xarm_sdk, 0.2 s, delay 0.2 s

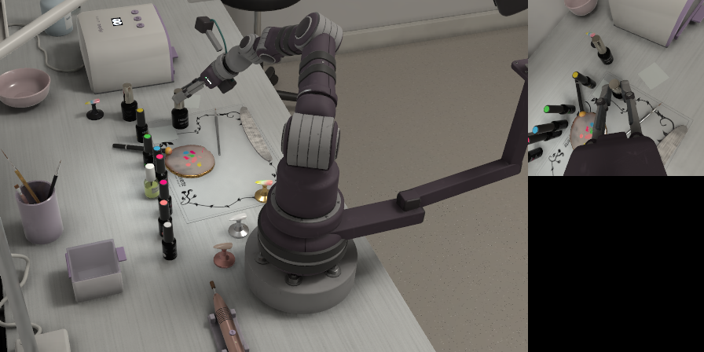R 415 79 77, 48 56 -68, 74 -67 -3, 17. Camera -694 312 831, 72 -26 -65, -32 -95 3
arm.set_servo_cartesian([415.2, 78.6, 77.2, -177.7, -47.5, 46.4])
arm.set_gripper_position(153)

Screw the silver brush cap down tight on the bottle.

arm.set_servo_cartesian([410.8, 83.8, 74.1, -177.9, -46.9, 18.7])
arm.set_gripper_position(0)
